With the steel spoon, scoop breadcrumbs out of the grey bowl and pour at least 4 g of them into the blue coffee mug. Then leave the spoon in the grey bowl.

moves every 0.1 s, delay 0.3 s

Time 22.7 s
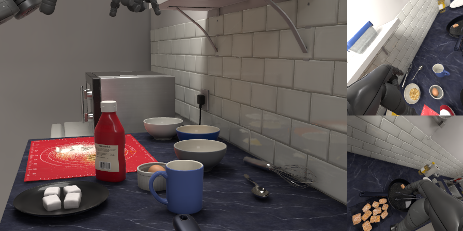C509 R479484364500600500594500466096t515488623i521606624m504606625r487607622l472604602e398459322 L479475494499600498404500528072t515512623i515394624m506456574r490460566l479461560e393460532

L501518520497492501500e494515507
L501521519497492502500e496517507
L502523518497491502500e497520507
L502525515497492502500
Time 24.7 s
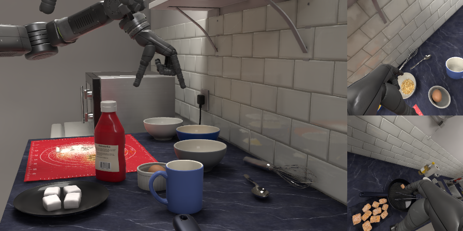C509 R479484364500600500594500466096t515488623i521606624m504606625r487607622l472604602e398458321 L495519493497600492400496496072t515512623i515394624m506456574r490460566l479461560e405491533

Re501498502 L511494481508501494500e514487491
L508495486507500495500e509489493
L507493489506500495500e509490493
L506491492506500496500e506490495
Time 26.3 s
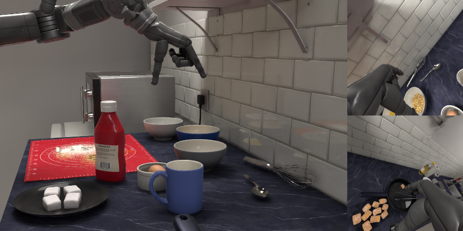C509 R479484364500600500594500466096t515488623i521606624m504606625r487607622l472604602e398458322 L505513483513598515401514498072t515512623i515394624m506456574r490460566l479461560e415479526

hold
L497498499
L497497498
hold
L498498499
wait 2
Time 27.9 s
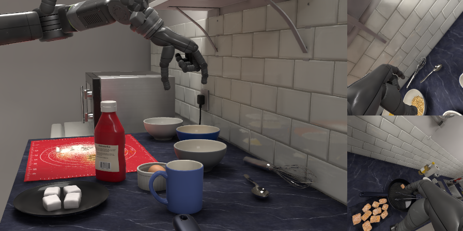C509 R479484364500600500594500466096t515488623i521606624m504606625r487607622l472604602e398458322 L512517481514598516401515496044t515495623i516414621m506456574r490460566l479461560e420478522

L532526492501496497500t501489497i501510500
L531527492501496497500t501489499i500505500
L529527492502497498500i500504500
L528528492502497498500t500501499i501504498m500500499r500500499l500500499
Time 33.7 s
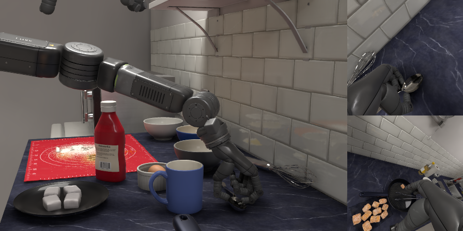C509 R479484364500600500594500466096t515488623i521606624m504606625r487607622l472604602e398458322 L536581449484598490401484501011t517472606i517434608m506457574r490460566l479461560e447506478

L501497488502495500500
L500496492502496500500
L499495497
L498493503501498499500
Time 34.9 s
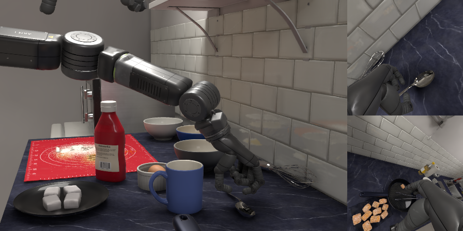C509 R479484364500600500594500466096t515488623i521606624m504606625r487607622l472604602e398458322 L536574452489599496402489484011t517472606i517434608m506457574r490460566l479461560e447498481

L495501521501499499500
L495502515
L496501510
L497500505
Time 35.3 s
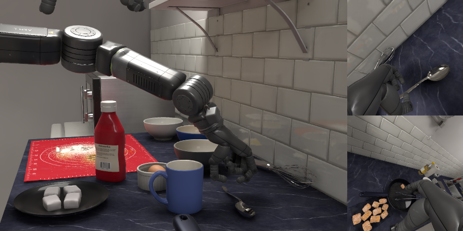C509 R479484364500600500594500466096t515488623i521606624m504606625r487607622l472604602e398458322 L534573462491600499402491481011t517472606i517434608m506457574r490460566l479461560e445496488

hold
hold
hold
hold
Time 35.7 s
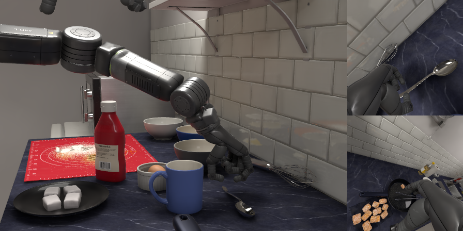C509 R479484364500600500594500466096t515488623i521606624m504606625r487607622l472604602e398458322 L533574464492600499402491481011t517472606i517434608m506457574r490460566l479461560e445497490

hold
L499498499
hold
hold
L498499499
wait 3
L500499500
L501500501
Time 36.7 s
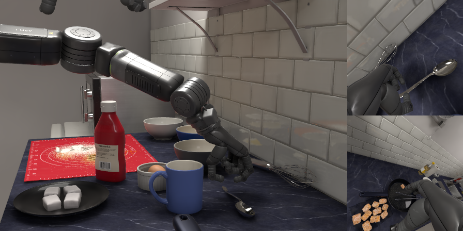C509 R479484364500600500594500466096t515488623i521606624m504606625r487607622l472604602e398458322 L534574464491600499402491481011t517472606i517434608m506457574r490460566l479461560e445497490

L502502501500500499500
L502502502
L502502502500501498500
L502502502
L502502502
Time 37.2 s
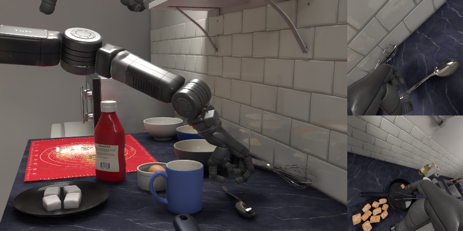C509 R479484364500600500594500466096t515488623i521606624m504606625r487607622l472604602e398458322 L535575465492600499402492481011t517472606i517434608m506457574r490460566l479461560e445498489

L502502501500500499500
L502502501
L503502501500500498500
L502502501
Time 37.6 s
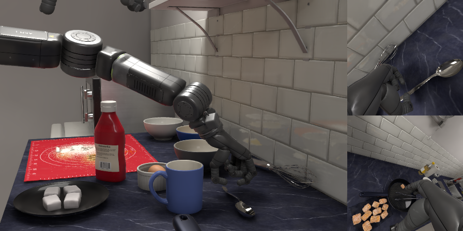C509 R479484364500600500594500466096t515488623i521606624m504606625r487607622l472604602e398458322 L536577466494600499402494482011t517472606i517434608m506457574r490460566l479461560e445499488

L502503502
L501503502501500499500
L500503500
L499502499
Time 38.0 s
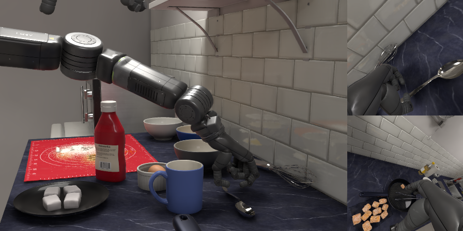C509 R479484364500600500594500466096t515488623i521606624m504606625r487607622l472604602e398458322 L538578467495600499402495482011t517472606i517434608m506457574r490460566l479461560e445501487

L498502499
L498502499
L498503500
L498503500
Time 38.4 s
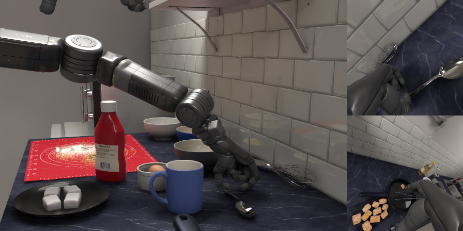C509 R479484364500600500594500466096t515488623i521606624m504606625r487607622l472604602e398458322 L538580467496600499402496482011t517472606i517434608m506457574r490460566l479461560e446502486

L498502500
L498498499t500500501
hold
hold
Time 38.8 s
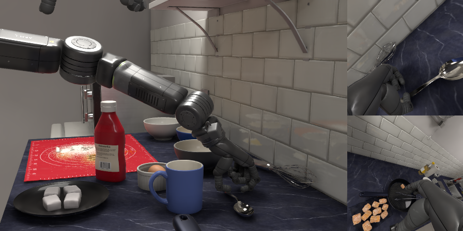C509 R479483364500600500594500466096t515488623i521606624m504606625r487607622l472604602e398458322 L538581467496600499402496482011t517472605i517434608m506457574r490460566l479461560e446503486

hold
hold
hold
L498495500t500501501
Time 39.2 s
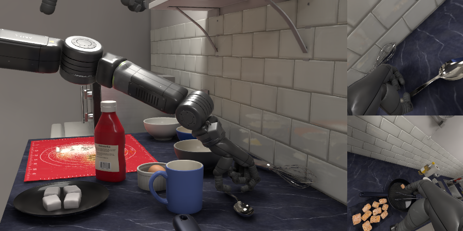C509 R479484364500600500594500466096t515488623i521606624m504606625r487607622l472604602e398458322 L538581467496600499402496482011t517472606i517434608m506457574r490460566l479461560e446503486

L498492500
L495491498499500501500
L491493496499500502500
L488495495499500503500t500500499
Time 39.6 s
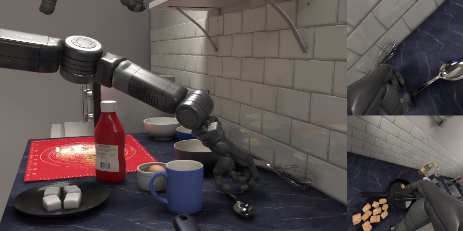C509 R479484364500600500594500466096t515488623i521606624m504606625r487607622l472604602e398458322 L538579467496600499402496482012t517472607i517434608m506457574r490460566l479461560e445502486

L489497495500500503500
L492498496
L496498498500500501500
hold
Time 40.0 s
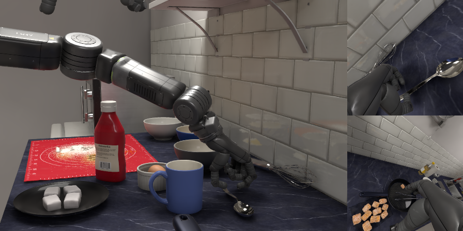C509 R479484364500600500594500466096t515488623i521606624m504606625r487607622l472604602e398458322 L535578465492600498402492482012t517472606i517434608m506457574r490460566l479461560e445500489

hold
hold
L498499499500501500500
L498500499
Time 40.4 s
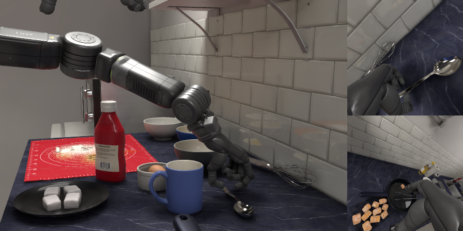C509 R479484364500600500594500466096t515488623i521606624m504606625r487607622l472604602e398458322 L534578465491600498402491482012t517472606i517434608m506457574r490460566l479461560e445500489

L498501499500502500500
L498502498500503500500
L498503498500503500500
L498504499
L498504499
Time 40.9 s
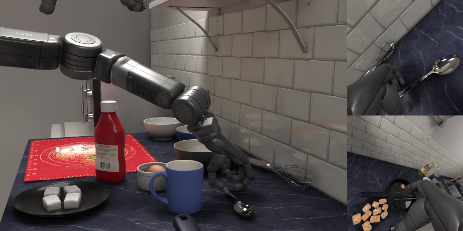C509 R479484364500600500594500466096t515488623i521606624m504606625r487607622l472604602e398458322 L534579465491600499402491485012t517472606i517434608m506457574r490460566l479461560e445501489

L498504499
L498504499
L498498499
Li500499501
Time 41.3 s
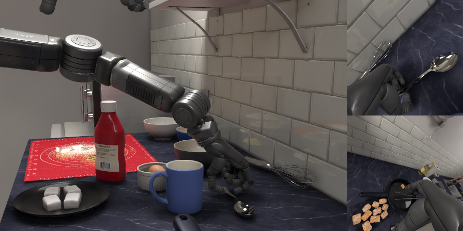C509 R479484364500600500594500466096t515488623i521606624m504606625r487607622l472604602e398458322 L534581465491600498401491486011t517472606i518435607m506457574r490460566l479461560e445502488

Li500499501
hold
hold
hold
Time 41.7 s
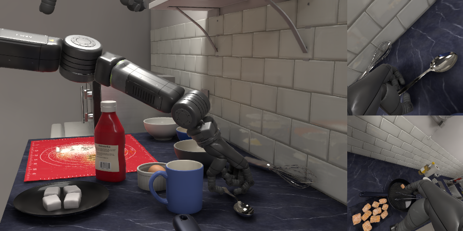C509 R479484364500600500594500466096t515488623i521606624m504606625r487607622l472604602e398458322 L534581465491600499401491486012t517472606i518434607m506457574r490460566l479461560e445502488

Lt500499500i500501500
Lt500495500i500505500
hold
Li500505500
Lt500498500i500505500
L498498500i500505500
Lt500498500i500505500
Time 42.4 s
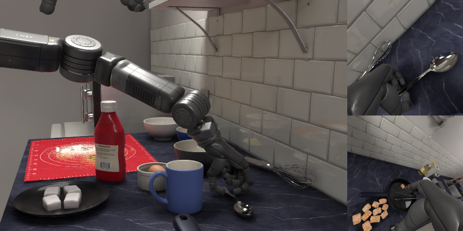C509 R479484364500600500594500466096t515488623i521606624m504606625r487607622l472604602e398458322 L534581465491600499401491486006t517468606i518438608m506457574r490460566l479461560e445502488

Lt500497500i500505500
Lt500497500i500505500
Lt501499499i501502499
L499500500t501493495i502508494m500500498r500499498l500500498
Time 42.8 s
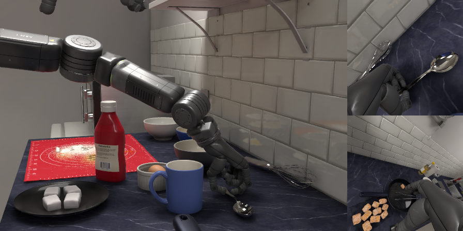C509 R479484364500600500594500466096t515488623i521606624m504606625r487607622l472604602e398458322 L534581465491600499401491486001t517466606i518443608m506457574r490460566l479461560e445502489

Lt502486491i503513490m500500497r500500497l501500497
Lt502483490i503514491m500500497r500500497
L498499499t502482489i502513493m500500497r500500497l501499497
Li502512495m500500497r500500497
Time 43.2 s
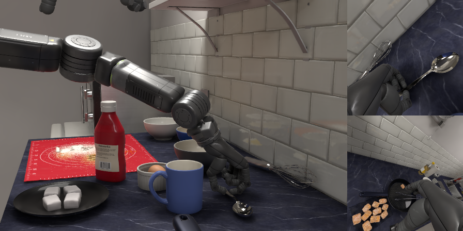C509 R479484364500600500594500466096t515488623i521606624m504606625r487607622l472604602e398458322 L534581465491600499401491486000t518466606i519446606m506457573r490460565l478461559e445502488

Lt502482489m500500497r500500497l500500498
Lt502483490i502511495m500500497r500500497l500500498
hold
Lm500500497r500499497l500499498
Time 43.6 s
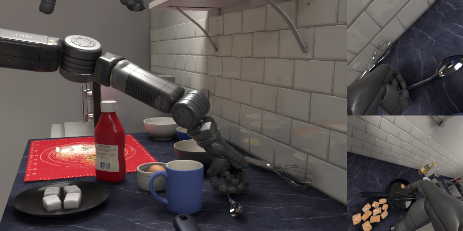C509 R479484364500600500594500466096t515488623i521606624m504606625r487607622l472604602e398458322 L534581465491600498401491486000t518463605i520450605m506457569r491460561l479460555e445502488

hold
L499498499
L498496499t503483489m500499498r499499499l500499499
L498492500
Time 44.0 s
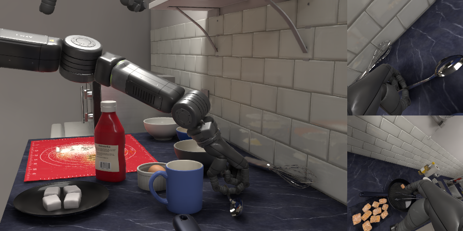C509 R479484364500600500594500466096t515488623i521606624m504606625r487607622l472604602e398458322 L534581465491600498401491486000t517463606i520450606m506457566r491460558l479460553e445502488

L498485500
L499476501501501499500m500499499r500498499
L499466502502503499500
L498458504504504499500
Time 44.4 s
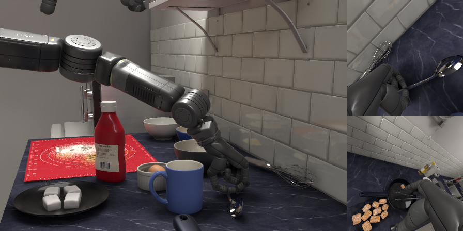C509 R479484364500600500594500466096t515488623i521606624m504606625r487607622l472604602e398458322 L534580465491600499401490486000t517463606i520450606m506456564r490459557l478458552e444501490

L498449505506507498500
L498443507508510497500e495472514
L498440510511513496500
L498441510514516496500
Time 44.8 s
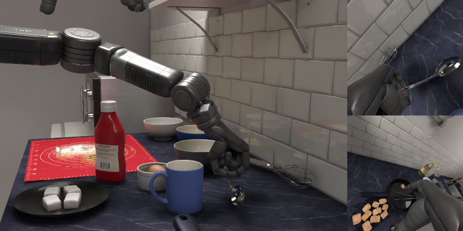C509 R479484364500600500594500466096t515488623i521606624m504606625r487607622l472604602e398458321 L534564467492600504401493491000t517462606i520449606m506455563r490457556l478458551e443494495

L499445511516518495500
L499450511517520494500
L499458511518521494500t503483488i502511495
L499465511518521494500e491486511
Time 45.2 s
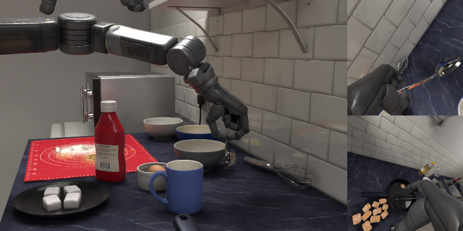C509 R479484364500600500594500466096t515488623i521606624m504606625r487607622l472604602e398458322 L534541471501597522401499511000t517462606i520449606m506455563r490457556l478458551e440483500

L499472510518521494500
L499476510518520494500
L498480509518520494500
L498482510518521494500
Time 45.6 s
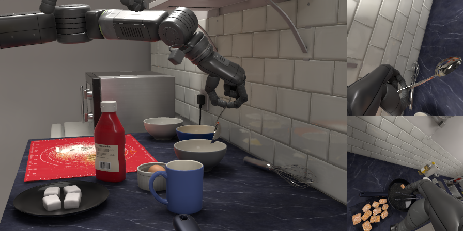C509 R479483364500600500594500466096t515488623i521606624m504606625r487607622l472604602e398458322 L535527477519588543408501539000t517462606i520450607m506455563r490457556l478458551e436478505

L498485510518521494500
L498487510518521494500
L498489508518521494500
L497491508518521493500
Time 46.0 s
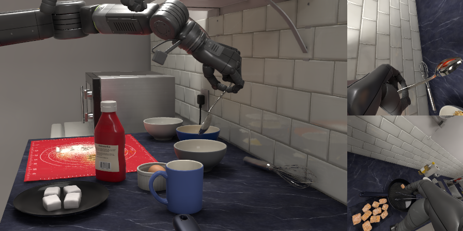C509 R479484364500600500594500466096t515488623i521606624m504606625r487607622l472604602e398458322 L536520481537575554420496560000t517462606i520450607m506455563r490457556l478458551e431477511

L497494508518520493500e488500513
L497496509518521494500e488502513
L497497508518521494500t504483487i502510495e488505513
L496501508518521494500e488507513
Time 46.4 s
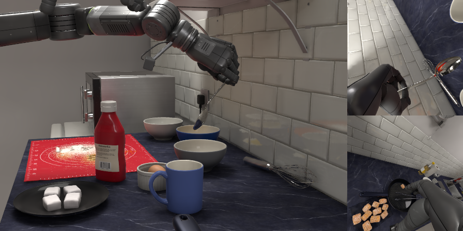C509 R479484364500600500594500466096t515488623i521606624m504606625r487607622l472604602e398458322 L536516485562554557442483580000t517462606i520450607m506455563r490457556l478458551e427478517

L496506507518520494500e489506511
L496510508518520494500e490507510
L495515507517519494500t502482487i502512494e491508509
L495517507515517495500
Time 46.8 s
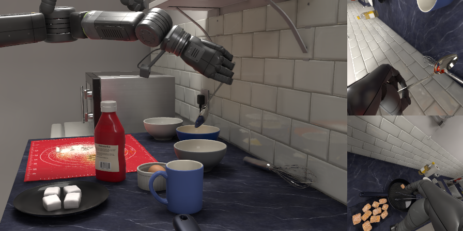C509 R479484364500600500594500466096t515488623i521606624m504606625r487607622l472604602e398458321 L536516488578538549461468586000t518462606i519449607m506455563r490457556l478458551e422480522

L495519506512514496500
L497515504509511497500e496509504
L497512503507508498500e499508502
L497506501
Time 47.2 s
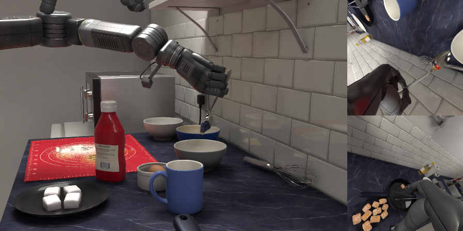C509 R479484364500600500594500466096t515488623i521606624m504606625r487607622l472604602e398458321 L536521491591522535480451585000t518461606i520449607m506455563r490457556l478458551e418483525

L498501500502502499500
hold
hold
hold
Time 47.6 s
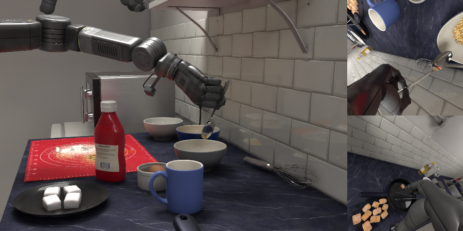C509 R479484364500600500594500466096t515488623i521606624m504606625r487607622l472604602e398458321 L535526492595517528486445582000t518461606i520449607m506455563r490457556l478458551e417485526

L498501498500499500500
L498505498
L499512497499498500500
L500517496498498500500
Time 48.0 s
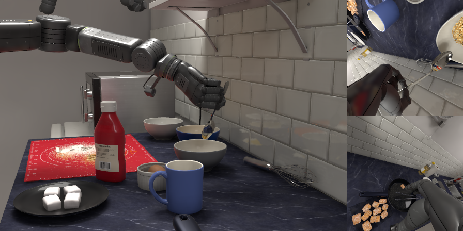C509 R479484364500600500594500466096t515488623i521606624m504606625r487607622l472604602e398458321 L535526492595517527486445582000t518461606i520449607m506455563r490457556l478458551e417485526

L500522496497497501500
L500523496497497501500
L500523496
L499523496499500501500
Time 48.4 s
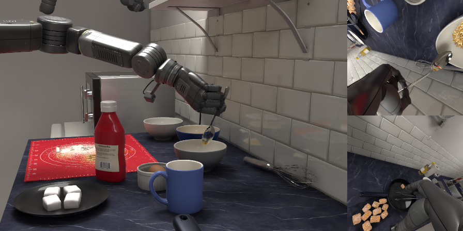C509 R479484364500600500594500466096t515488623i521606624m504606625r487607622l472604602e398458321 L536532491594518529484446583000t518461606i520449607m506455563r490457556l478458551e419487524

L499521497500502502500
L499520497501503503500
L498521498503503505500
L498521499505504506500
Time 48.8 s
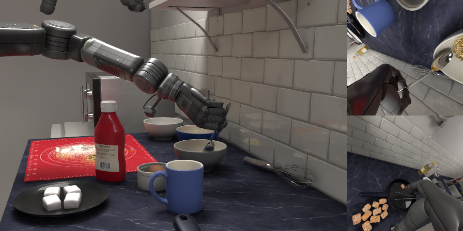C509 R479484364500600500594500466096t515488623i521606624m504606625r487607622l472604602e398458321 L536542490593520531484448584000t518461606i520449607m506455563r490457556l478458551e422490523

L497519501506504507500e513485486
L496516503507503507500t503482486
L494514505509503508500
L493513505510503509500
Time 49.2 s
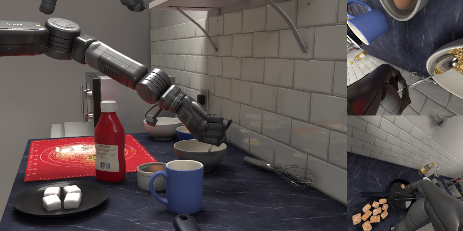C509 R479484364500600500594500466096t515488623i521606624m504606625r487607622l472604602e398458321 L536551489593525527492443582000t518461606i520449607m506455563r490457556l478458551e426487518

L493511505511502509500e505505496
L494511504512501509500e506508495
L495509505513500508500e505507495
L495507505512500508500e505506495
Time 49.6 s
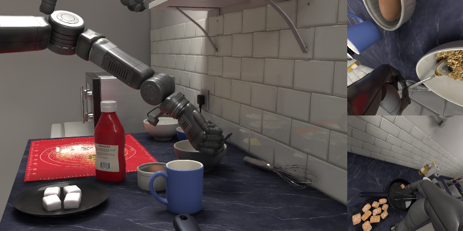C509 R479484364500600500594500466096t515488623i521606624m504606625r487607622l472604602e398458321 L535558492590533527503432573000t518461606i520449607m506455563r490457556l478458551e428486516

L495505504513500507500e506505494
L495503504513499507500e507504493
L496501503514498505500e508503492
Re501499502 L498499501514498503500e508504490
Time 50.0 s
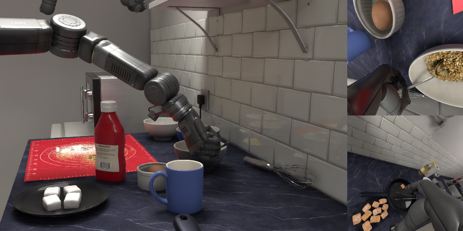C509 R479484364500600500594500466096t515488623i521606624m504606625r487607622l472604602e398458321 L533561494587538532511423562000t518461606i520449607m506455563r490457556l478458551e430488514

L500500498516498502500
L501500496518498502500e514504481
L502501493518499503500
L503500492518499504500
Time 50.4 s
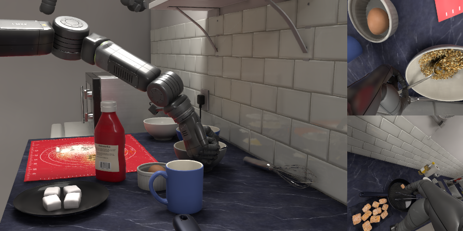C509 R479484364500600500594500466096t515488623i521606624m504606625r487607622l472604602e398458322 L532563496584536541515413547000t518461606i520449607m506455563r490457556l478458551e433489510

L504497492517500504500
L503495492516501504500
L502493493515502504500e510508482
L501492492515502504500e509506482
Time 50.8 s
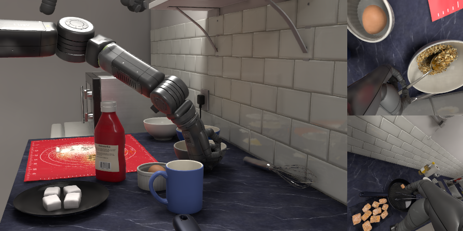C509 R479484364500600500594500466096t515488623i521606624m504606625r487607622l472604602e398458321 L534563494582529550518405525000t519461606i520449607m506455563r490457556l478458551e440490501

L499488489512502503500e507500485
L498482484509502502500
L496475481506502502500
L494470477503503502500
